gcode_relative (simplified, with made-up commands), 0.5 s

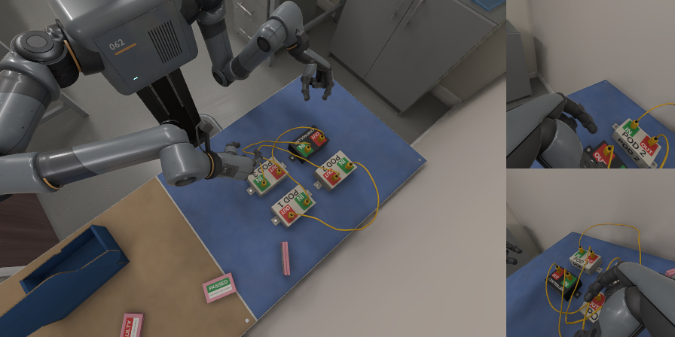R 491 52 208, -47 54 -70, 87 44 -25, 24, tips 17 18 123, 26 74 125, 6 44 75, -13 40 66. L 470 336 205, 56 -42 -71, -38 -90 22, 24, tips 17 -18 123, 26 -74 125, 6 -44 75, -13 -40 67. Base. Camera 714 -88 800, -27 20 -94, 61 80 -1

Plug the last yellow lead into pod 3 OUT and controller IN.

M2
